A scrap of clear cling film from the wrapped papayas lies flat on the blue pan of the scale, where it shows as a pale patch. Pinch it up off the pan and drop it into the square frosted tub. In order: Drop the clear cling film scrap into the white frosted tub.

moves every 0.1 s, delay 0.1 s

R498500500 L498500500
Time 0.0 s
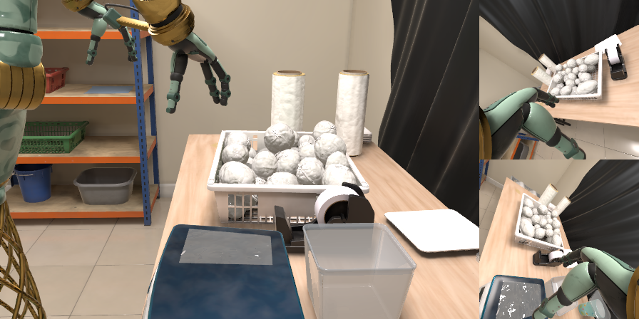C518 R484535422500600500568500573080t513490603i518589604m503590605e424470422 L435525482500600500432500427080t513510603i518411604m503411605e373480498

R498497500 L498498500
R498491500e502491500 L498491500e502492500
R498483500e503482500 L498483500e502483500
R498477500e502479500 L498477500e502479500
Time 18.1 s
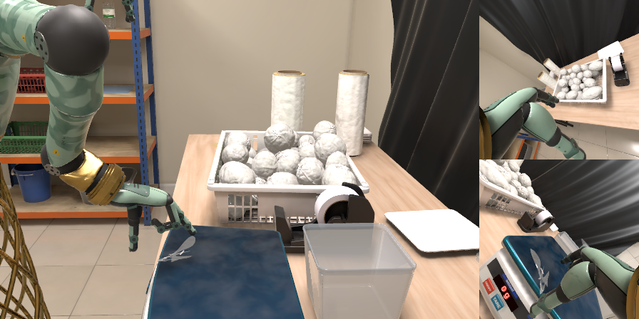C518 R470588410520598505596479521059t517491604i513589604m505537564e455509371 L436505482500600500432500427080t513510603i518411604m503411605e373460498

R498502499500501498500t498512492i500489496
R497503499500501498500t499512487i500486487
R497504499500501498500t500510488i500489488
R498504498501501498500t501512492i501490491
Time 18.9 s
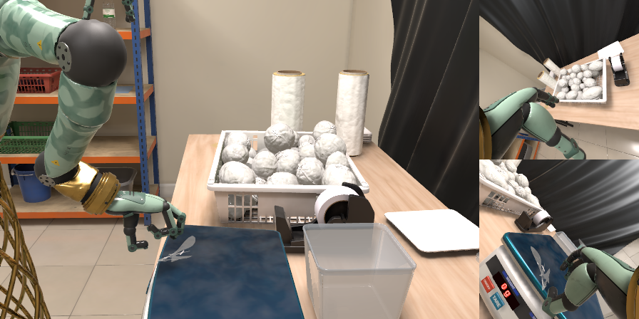C518 R469591409525597505595474519019t514517591i514561591m505537563e459513376 L436505482500600500432500427080t513510603i518411604m503411605e373460498

R497503498500501498500t500501500i500495500m500500499
R498503499500501498500t501502500i501496500m500500501
R498503499500500498500t500500501i500498501m500500501
R498503499501500498500t500502500
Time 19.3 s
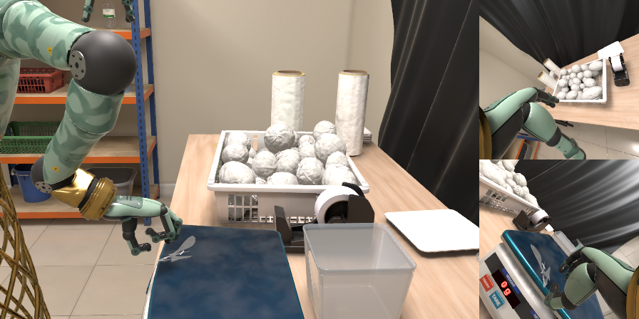C518 R469592408528596505594471518012t514522590i514556591m505537562e461516379 L436505482500600500432500427080t513510603i518411604m503411605e373460498

R497503499501501498500t500503498i501495498m500500499
R498503499t501512495i502487494m500500497
R499503500t500502499i500497499m500500499
R498503500t500498502i499504503m500500501
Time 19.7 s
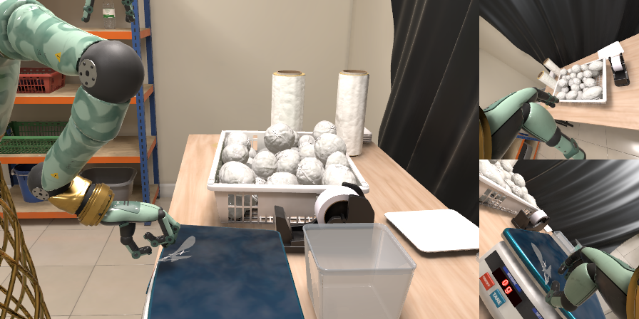C518 R469593407531595506593469517005t514526589i515551589m505536561e462519381 L436505482500600500432500427080t513510603i518411604m503411605e373460498

R498503500i499508504
R499503500
R499503500
R498503500
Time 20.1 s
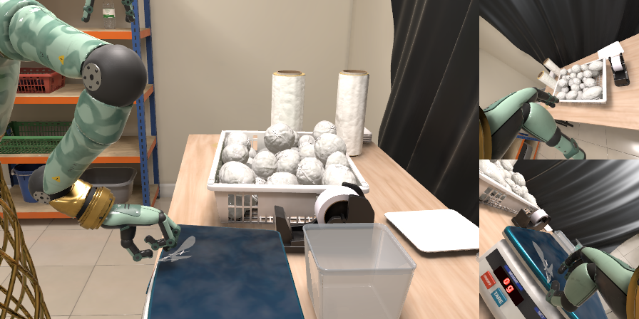C518 R469595407531595506594469517008t514525591i515555592m505536562e463520382 L436505482500600500432500427080t513510603i518411604m503411605e373460498

R498503500
R498506500
R498509500
R499508500
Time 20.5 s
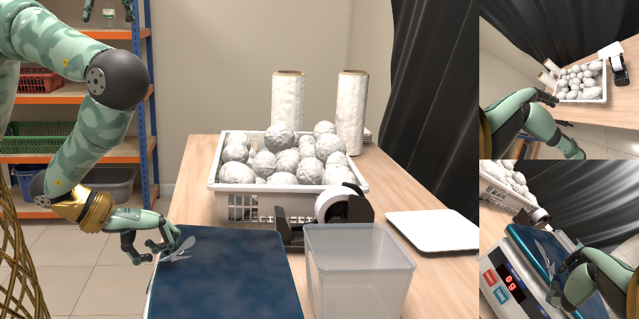C518 R469597407531595506594469517008t514524591i515555592m505536562e463522384 L436505482500600500432500427080t513510603i518411604m503411605e373460498

R499507500
hold
hold
hold
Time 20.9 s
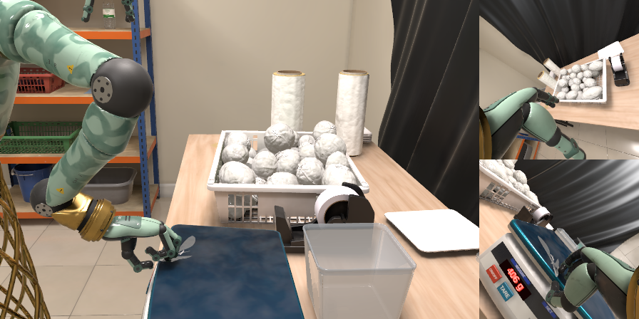C518 R469600407531595506593468517009t514524591i515556591m505536562e464524386 L435505482500600500432500427080t513510603i518411604m503411605e373459498

Ri499499501
hold
hold
Rt500505500i500495501
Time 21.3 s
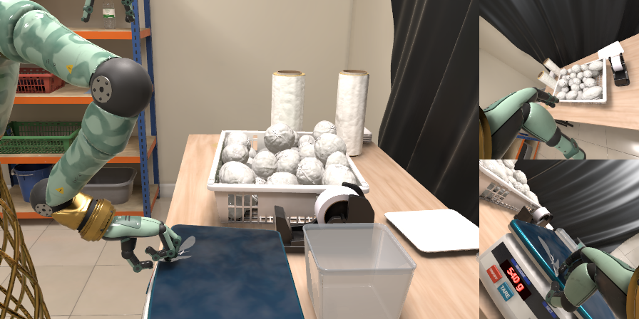C518 R469599407531595506593469517009t514524591i514555591m505536562e464524386 L436505482500600500432500427080t513510603i518411604m503411605e373460498

hold
Ri500500501
Ri500501500
hold
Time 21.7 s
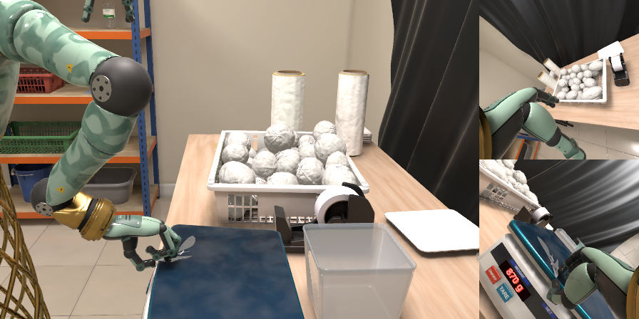C518 R469599407531595506593468517004t514528591i515554592m505536562e464524386 L436505482500600500432500427080t513510603i518411604m503411605e373460498

Rt500497500i500499500
Rt501501498i501494498m500500499
Rt501509494i502487494m500500497
Rt503517489i504481489
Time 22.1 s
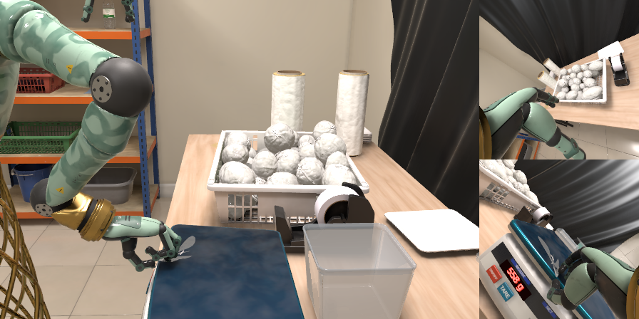C518 R469599407531595506593468517005t514528591i515555591m505536562e464524386 L436505482500600500432500427080t513510603i518411604m503411605e373460498

Rt502517490i504481489m500500497
Ri503484492m500500497
Rt502515491i502489496
Rt502516491m500500497
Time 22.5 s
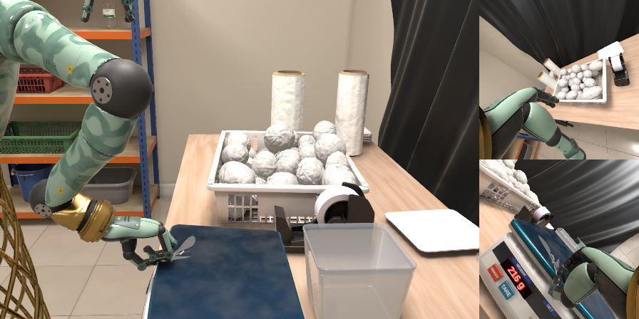C518 R468600407531595506594469517000t516534588i517544586m505537558e464524386 L435505482500600500432500427080t513510603i518411604m503411605e373460498

R500500500t502517489i502487493
R500500500t503518488i503486492m500500498
Rt503519487m500500498
Ri503485491
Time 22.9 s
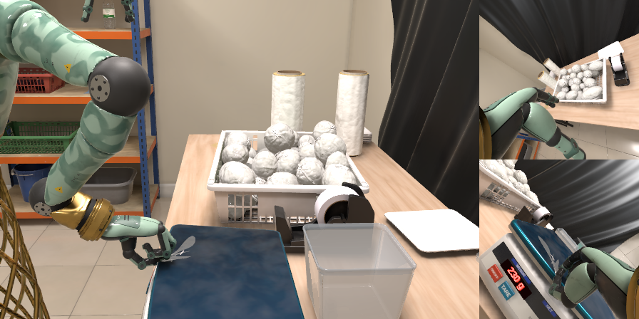C518 R468599407531595506594469517000t515534589i517544588m505537555e464524386 L435505482500600500432500427080t513510603i518411604m503411605e373460498

R500500500m500501498
hold
Rt503520486i503485490
R500500500
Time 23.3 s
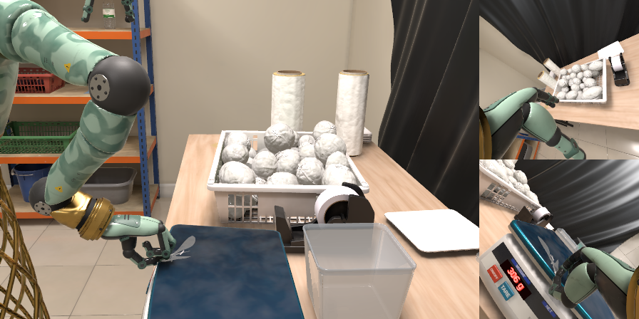C518 R468599407531595506594469517000t515533590i516543589m505537553e464524386 L435505482500600500432500427080t513510603i518411604m503411605e374460498

hold
R500499500t503521485i503484489
R500495500
R500492500
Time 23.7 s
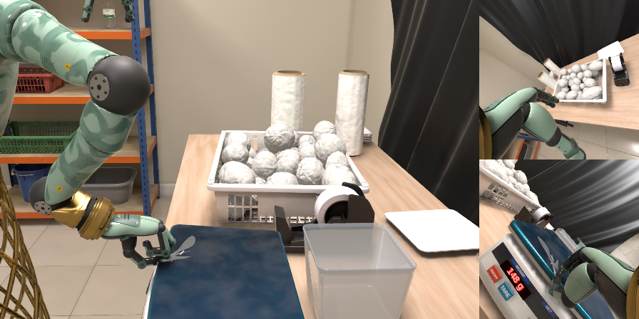C518 R468599407530595506594469517000t515533591i516543590m505538553e464523385 L435505482500600500432500427080t513510603i518411604m503411605e374460498

R499490500t504522483i504484487
R498489500t503521485i503485489
R497487500t502517489i502488492m500501499
R497489500t502513492i502491495
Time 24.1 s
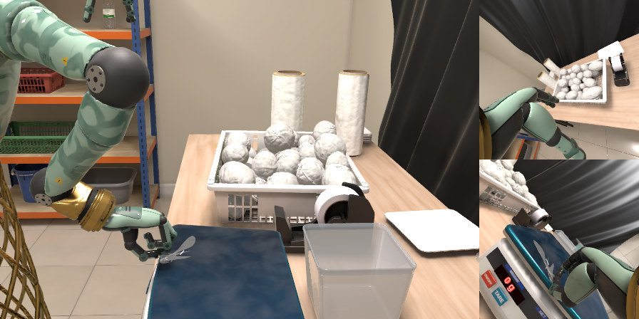C518 R469595407530595506594469517000t515533591i516543590m505538553e463520382 L436505482500600500432500427080t513510603i518411604m503411605e373460498

R497494499
Rt502514491
R498500500t502516490i502489493
Rt503518488i503487491
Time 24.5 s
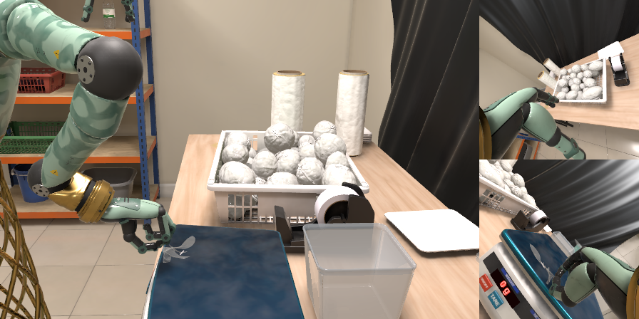C518 R469592407530595506594469517000t515534592i516543591m505538552e462517380 L435505482500600500432500427080t513510603i518411604m503411605e373459498

Rt503517488
Rt502513491i502491494
Rt502513492
hold
hold
hold
Rm500499501
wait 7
R504494502499500501500
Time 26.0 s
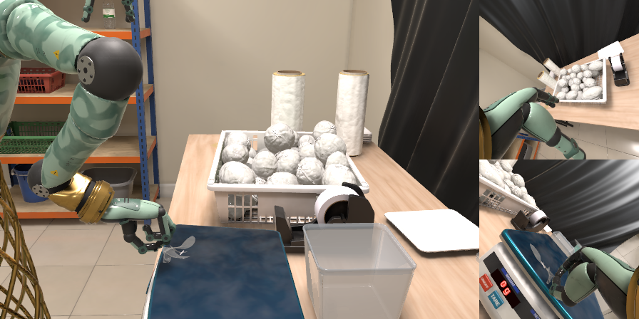C518 R469592407531595506594469517000t515534592i516543591m505537553e462517380 L436505482500600500432500427080t513510603i518411604m503411605e373459498

R511487504499500502500
R516482506499500503500
R520478507499500504500
R522475508500500505500t502514491i502490494
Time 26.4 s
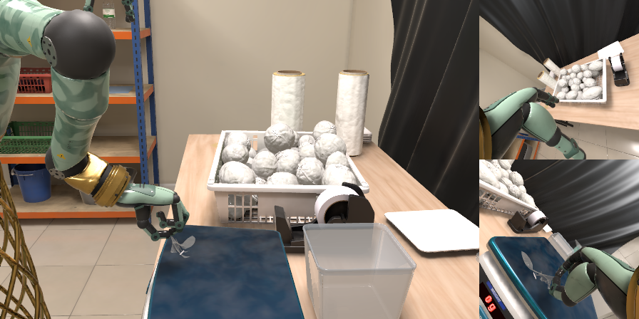C518 R475586409526596504595473517000t515534592i516543591m505537553e456510372 L436505482500600500432500427080t513510603i518411604m503411605e373459498

R523474509500500504500t503516489i503488492
R524475509500500503500t503518487i503486490
R525477507500500503500t502514491i502490494m500501499
R525478506500501501500t502513492i502491495
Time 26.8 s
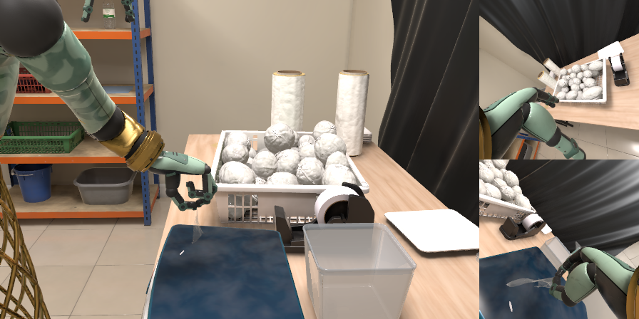C518 R486575413520598503596480517000t515534592i516543591m505537553e446503364 L436505482500600500432500427080t513510603i518411604m503411605e373460498

R525478506500502500500
R526479505500502500500
R526479504500502499500m500500501
R526479504500503499500i502491494
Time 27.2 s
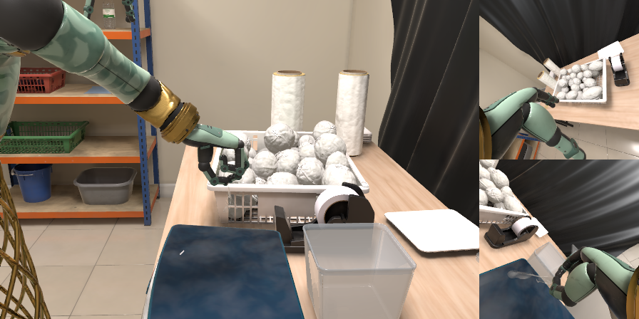C518 R498566415519598503597481515000t515534592i516543591m505538552e446502364 L436505482500600500432500427080t513510603i518411604m503411605e373460498

R526480505
R527483505500502499500t502514491i502490494
R528486504500502499500t503516489i503488492
R530489503500502498500t503518487i503486490
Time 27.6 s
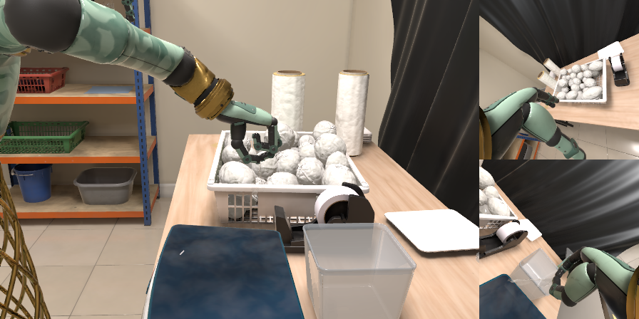C518 R511558417519598502597481512000t515534592i516543591m505538553e450503367 L436505482500600500432500427080t513510603i518411604m503411605e373460498

R531493502500502497500t503520485i503485488
R531496502500502497500t504522483i504483487
R532498502t504523481i504481485
R533499502500502497500
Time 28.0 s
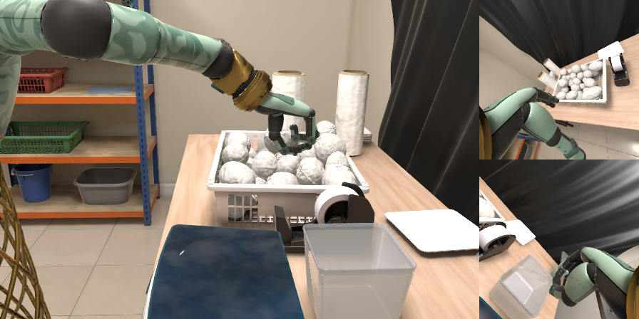C518 R526555418521598502597479509000t515534592i516543591m505538553e457505372 L436505482500600500432500427080t513510603i518411604m503411605e373459498

R533499501500502497500
R532499501500502497500
R532499502500502497500
R532499502500501497500
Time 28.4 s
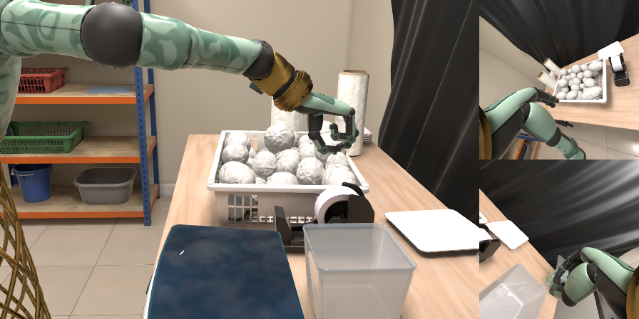C518 R541555419524597502597476506000t514534592i516543591m505538553e464508381 L436505482500600500432500427080t513510603i518411604m503411605e373459498

R531498502500501497500
R525499501500502497500
R518499500
R508499500t505523481
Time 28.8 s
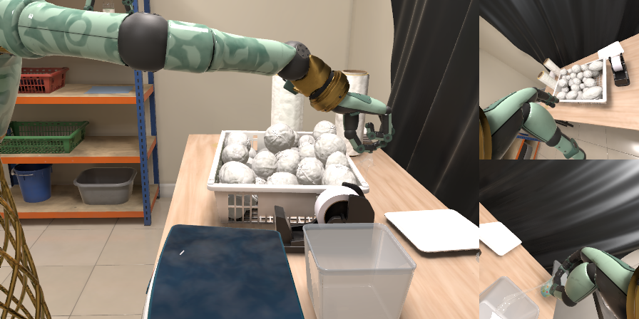C518 R555555420526596502596474504000t514534592i516543591m505538553e470511393 L436505482500600500432500427080t513510603i518411604m503411605e373459498

hold
Rt504520485i504484488m500500499
Rt503516489i503488492
R496500499500500499500t502513492i502490494
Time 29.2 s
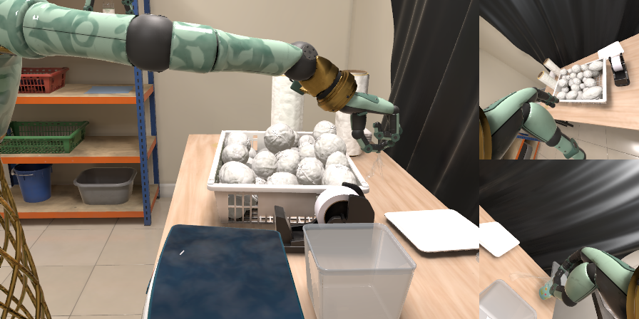C518 R557554420527596502596473504000t514534592i516543591m505538552e471511396 L436505482500600500432500427080t513510603i518411604m503411605e373459498

R497500500
hold
Rt502513491
Rm500500501
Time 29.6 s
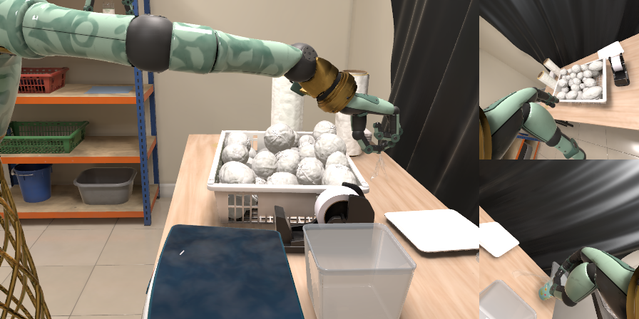C518 R557555420528596502596472504000t514534592i516543592m505538552e471511396 L436505482500600500432500427080t513510603i518411604m503411605e373459498

hold
hold
hold
hold
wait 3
